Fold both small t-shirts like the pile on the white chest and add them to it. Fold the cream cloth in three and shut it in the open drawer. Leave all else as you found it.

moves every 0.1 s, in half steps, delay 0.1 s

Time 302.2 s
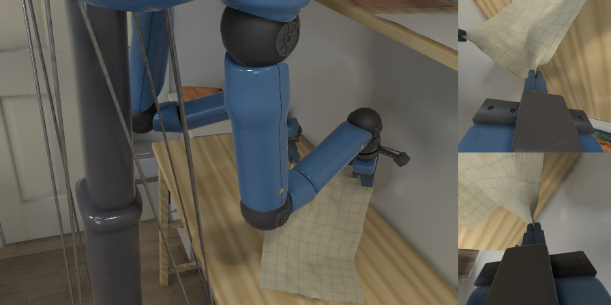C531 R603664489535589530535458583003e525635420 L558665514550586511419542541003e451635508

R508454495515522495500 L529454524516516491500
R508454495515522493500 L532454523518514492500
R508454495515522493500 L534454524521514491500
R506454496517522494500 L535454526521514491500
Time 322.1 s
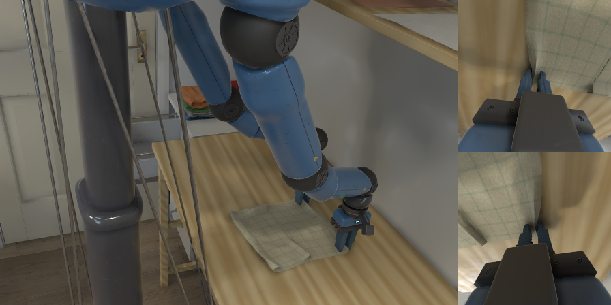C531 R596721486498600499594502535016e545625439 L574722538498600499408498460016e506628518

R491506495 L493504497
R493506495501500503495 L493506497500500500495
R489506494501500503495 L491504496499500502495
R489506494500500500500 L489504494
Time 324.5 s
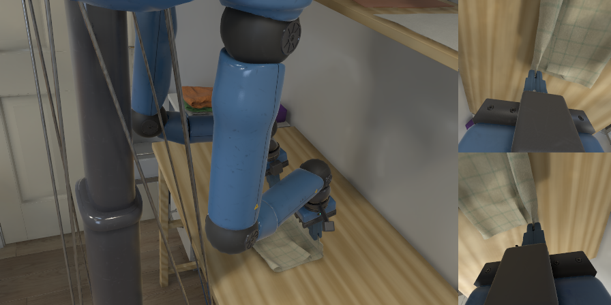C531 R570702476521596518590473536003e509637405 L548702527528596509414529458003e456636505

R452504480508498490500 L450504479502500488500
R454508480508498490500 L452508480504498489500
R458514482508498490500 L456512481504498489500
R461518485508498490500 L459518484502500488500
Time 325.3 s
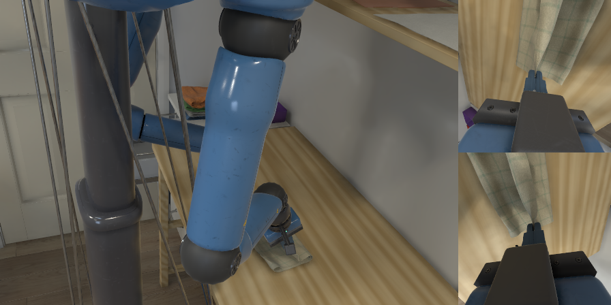C531 R552708468535589529584457533003e499632383 L528708519544588514421546459003e429628504

R484528492505500491500 L483528494502500490500
R489528496507500494500 L489528496504498491500
R493528497507498494500 L493528497504498491500
R494524498505498493500 L494526498503500493500
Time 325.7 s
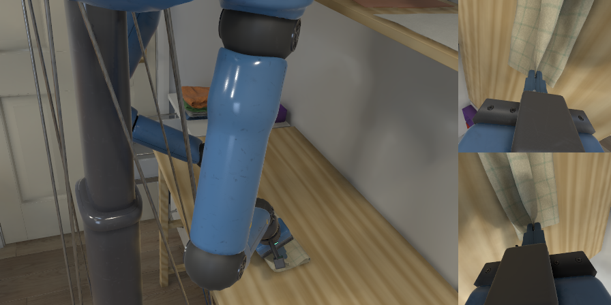C531 R549714467540586533581450531003e501631379 L525714518551584517426553459003e425626507

R498514499 L499514497
R500504500 L501504498
hold
hold
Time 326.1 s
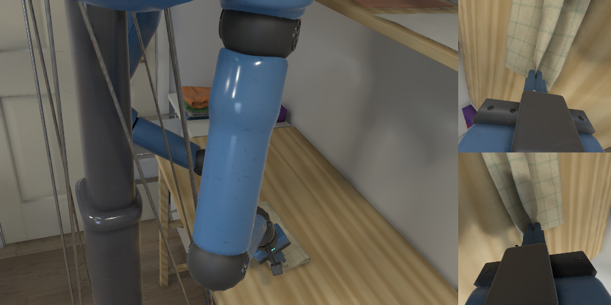C531 R548717467542584535579448531003e502631379 L525717517553583517427555460003e426626509

R494496498 L494496498
R491494495501500498513 L491494496500498500513
R495496496 L494494500
R502498501500500500523 L502496501501500498523
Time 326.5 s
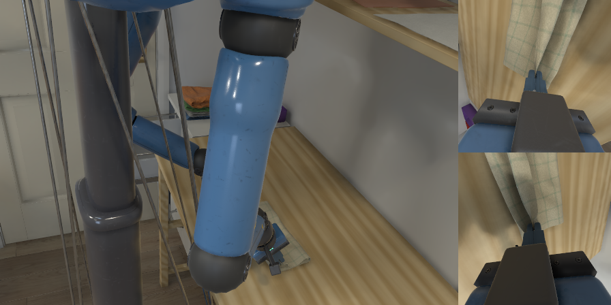C531 R547716466542584535579447531003e503631377 L523716517553583518427555460003e425625510

R506496502 L506496502
R507494503 L507494503
R507496503 L507494505
R506496502 L505496504
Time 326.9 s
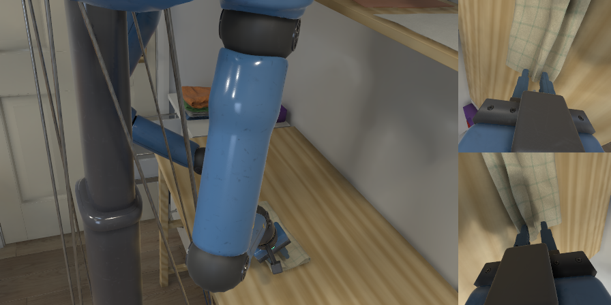C531 R549715467542584535579447531026e502631378 L525715518554582518428556460026e425625509

L504498501
R498498499 L500498500
R491496496501500503500 L489496496
R482492491500500504504 L480492490499500502504
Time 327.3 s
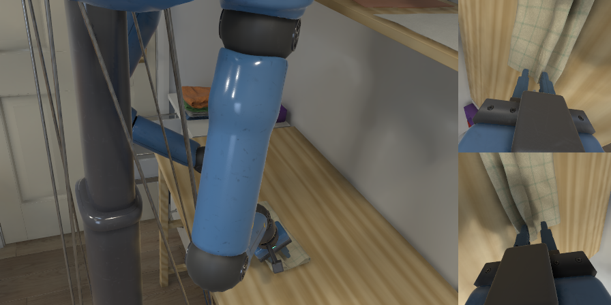C531 R549715467542584535579448531026e502631378 L525715518554582518428556460026e425626508

R473484487499498508500 L475484486499502504500
R469478491498498512509 L473478486497502507509
R473478492491498514500 L476478484495500518500
R478480496484498515505 L482480485495500526505
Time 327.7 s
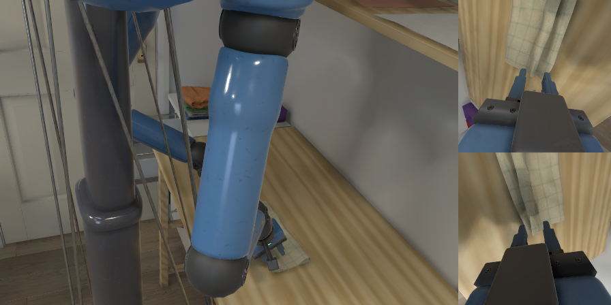C531 R543711464535587534583454532035e502629374 L519711515550585516425552459035e421623512

R484482503480498518500 L493482485491502529500
R490484509480498520506 L499484485491502529506
R497486514480498520500 L508486486491502529500
R500488517480500520506 L511488487491502529506
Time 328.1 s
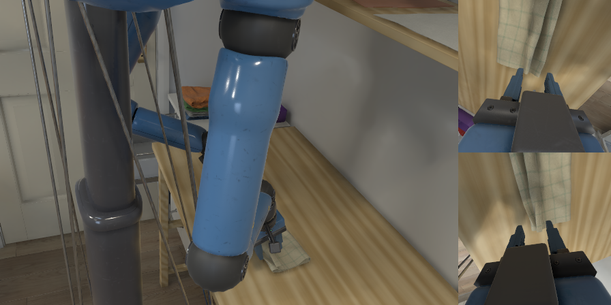C531 R540707465522595521587471539046e502631378 L518707511530595511415532458046e424625512

R502490518478500517500 L515490489489500528500
R502492518478498517500 L515490489489500528500
R501494515484500515500 L512492492493500523500
R500494511489500511500 L508494495496500516500
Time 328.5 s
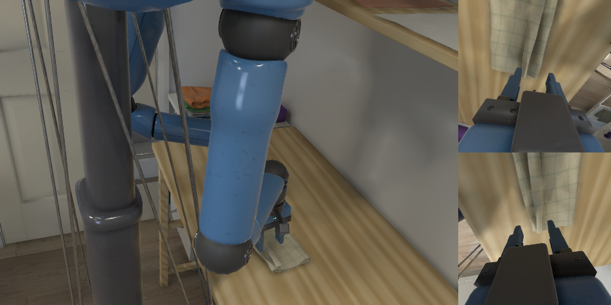C531 R540705469508599506590490543052e505635391 L521705509510599503410510457052e435630509

R500496504
R500498500497500501503 L501500498499500502503
hold
hold
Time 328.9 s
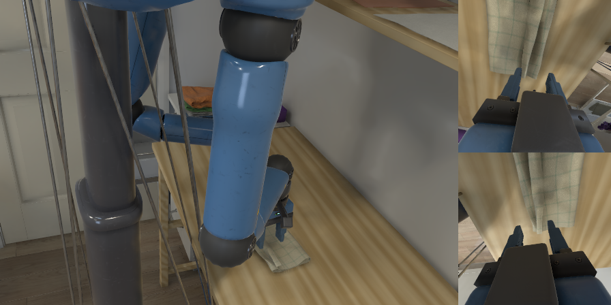C531 R540705470505600502590495543052e506636396 L522704508504600502410505457052e440632508

hold
hold
hold
hold
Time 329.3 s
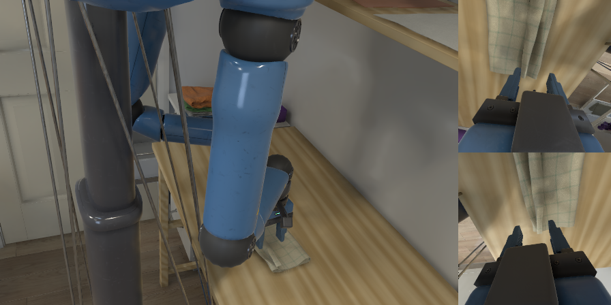C531 R540705470505600502590495543055e506636396 L522705508504600502410505457055e440632508

hold
hold
R504504501498500506500 L503504503498500506500
R507510503496500511500 L507510505494500511500
R513516505492500516500 L512514507492500516500
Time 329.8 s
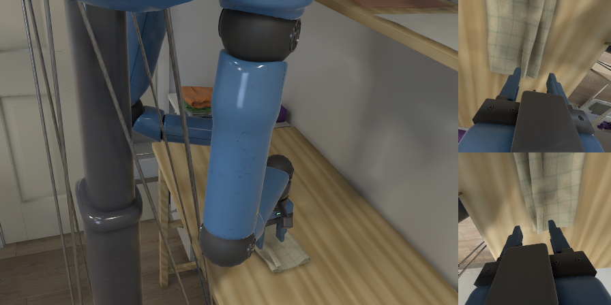C531 R540705470503600501590497543055e507636397 L522705508503600501410503457055e441633508

R517518506490500522500 L514518508490500522500
R517518506489500524500 L516518508489500524500
R517518506487500523500 L516518508489500524500
R515518506488500521500 L512518509489500524500
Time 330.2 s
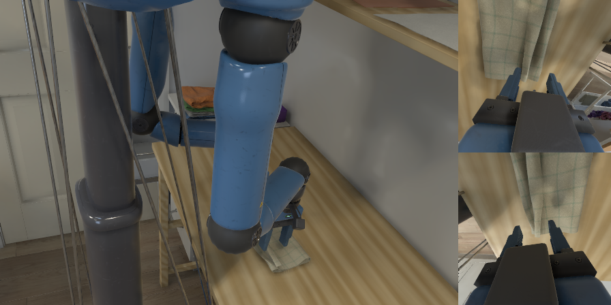C531 R543709471488599494589514543055e511637407 L525709510488599494411486457055e454635506

R511520504490500520500 L510520508490500520500
R507524503495500513500 L507524505494500511500
R504528501 L504528501499500504500
R501524498 L500524500
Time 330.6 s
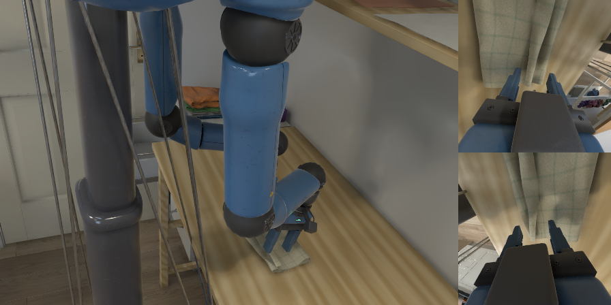C531 R546714472473596487586529542055e517636417 L527714512474596487414471458055e466637507

R497516497 L496516499
R491508496 L491508495
R485502494 L486504492
R484500492 L482500491
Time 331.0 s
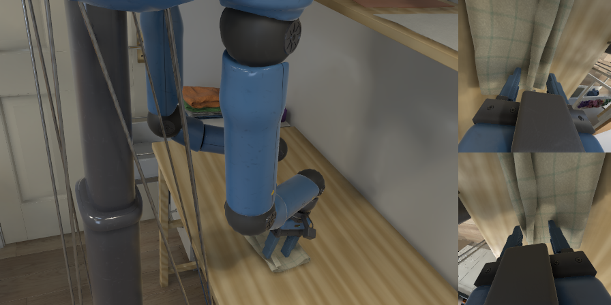C531 R545718472473596487586529542055e518636417 L526718511474596487414471458055e467637507

R482500491 L482500491
R480500490 L482498491
R480498490 L482498491
R482498491 L482500491
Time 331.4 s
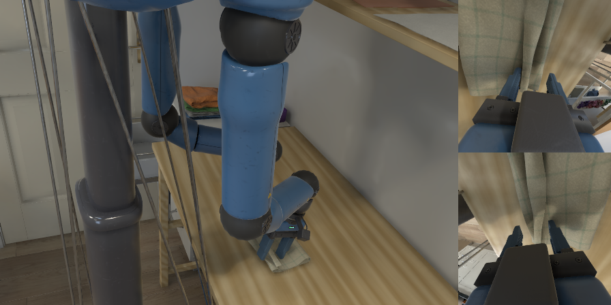C531 R541718470474596487586529542055e515636414 L523718509474596487414471458055e463636507

R484498492 L482498491
R482498491 L482498491
R480496490 L482496491
R484494492 L482494491
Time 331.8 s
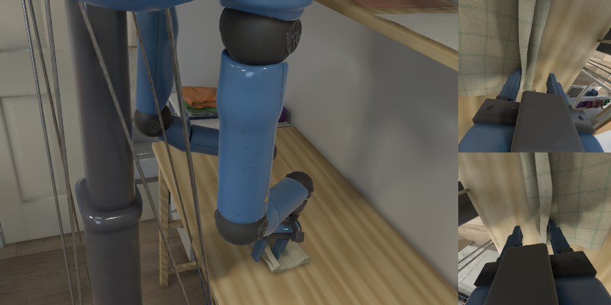C531 R537718468474596487586529542055e513637411 L518718507474596487414471458055e458636507

R484494492 L482492491
R484492492 L486490492
R486490492 L485490494
R487486495501500498500 L489488496501500498500
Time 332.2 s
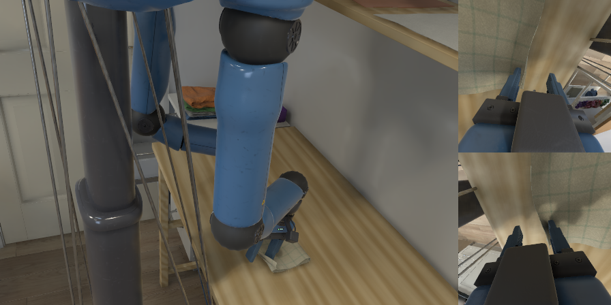C531 R534716466474596487586529542055e511637407 L515716506474596487414471458055e454636507

R491484496501500496500 L491484495501500496500
R493482495501500496500 L491482495501500496500
R493484495501500496500 L494484498501500496500
R501488503503500493500 L502488501505500493500
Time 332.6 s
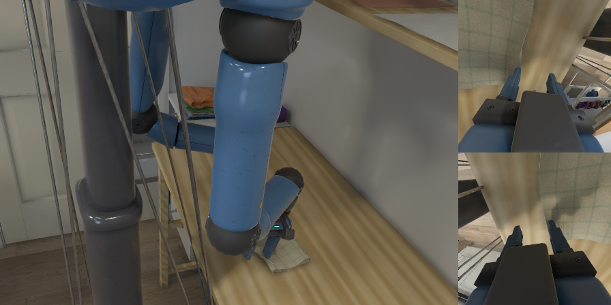C531 R531713465476596488587527542055e509636404 L513712504476596488413473458055e450635507

R512492509507500488500 L511492504507500488500
R519492512509500482500 L522494509509500482500
R525492514510500478500 L525492512510500478500
R527490514511500476500 L527490513511500476500
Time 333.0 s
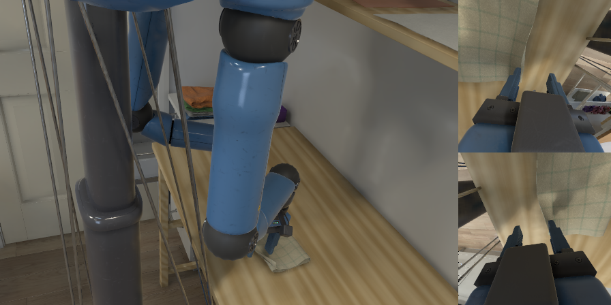C531 R533711467485599493589517543055e508636400 L515710505485599493411483457055e446634507

R525490514511500476500 L525490512511500476500
R519492512510500480500 L521492508510500480500
R514494509507500488500 L515494506507500488500
R507498503504500495500 L507498503502500494500
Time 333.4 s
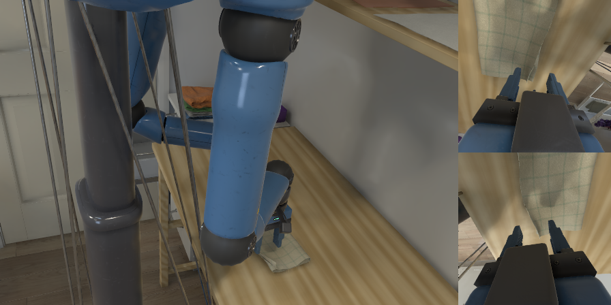C531 R539708470502600501590498543055e507636397 L520708508502600501410502456055e441632508

R504500501501500498500
R500500500
hold
hold
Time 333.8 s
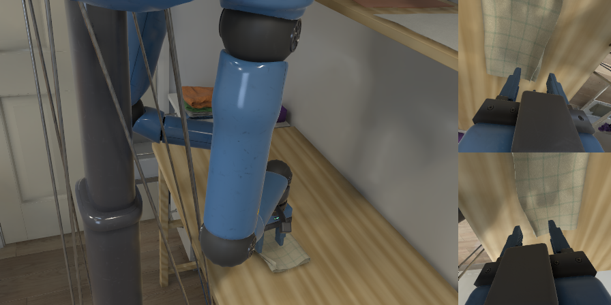C531 R540708470505600502590495543055e507636396 L521708508505600502410505457055e441632508

hold
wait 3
R502522501 L500520500
R504542501 L500542500
R504548501 L502548501
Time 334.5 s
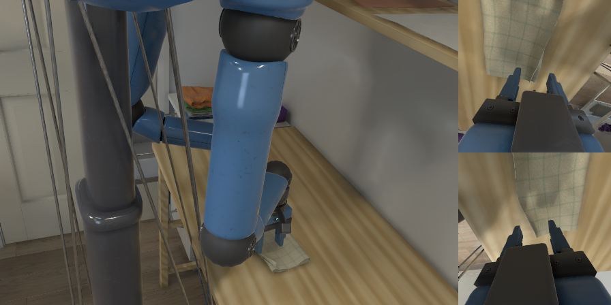C531 R540710470505600502590495543055e507636397 L521710508504600502410505457055e441632508

R502544501 L502544501
R502532501 L502532501
R500518500 L500518500
R498512499 L500512500
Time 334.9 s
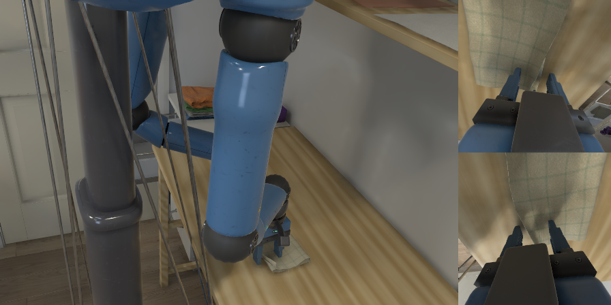C531 R540720470505600502590495543055e508636399 L522720508504600502410505457055e444633508

R500510500500500500492 L500510500501500498492
R504506501 L502506501
R506504502500500500485 L505504504500500500485
R509504505 L509504505
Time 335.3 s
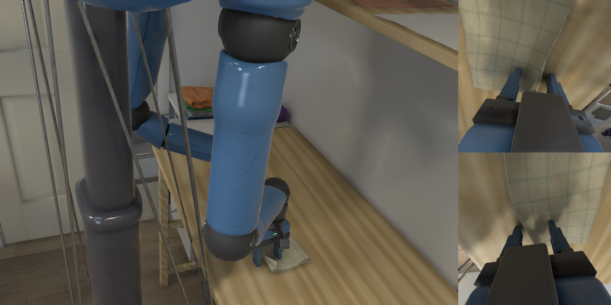C531 R540721470504600502590495543055e508636400 L522721508505600502410505457054e445633508

R509504504500500500491 L509502505500500500493
R509504504 L509502504
R507504503500500500490 L509502504500500500490
R507504503500500500490 L507502505500500500490
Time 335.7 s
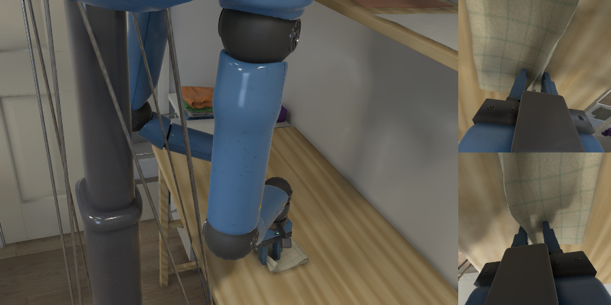C531 R542721471505600502590495543033e508636401 L523721509505600502410505457033e446634508

R508506501500500500493 L505504504499500502494
R507506503 L507504505
R507506503499500502490 L507504505500500500492
R509506504 L509504505
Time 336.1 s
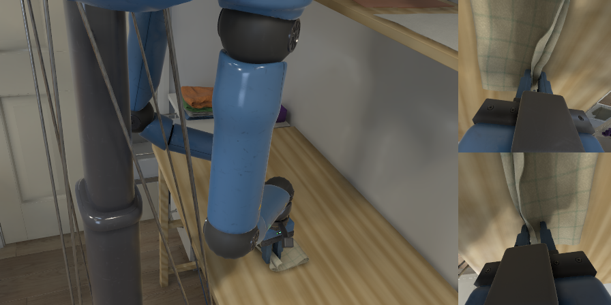C531 R543721472505600503590494543024e509636402 L525721510505600502410505456018e448634507

R510506502497500501492 L509504505500500500494
R510506502498500499492 L509504505499500502494
R509508499 L507504505499500502495
R507506498 L505504504502500501495
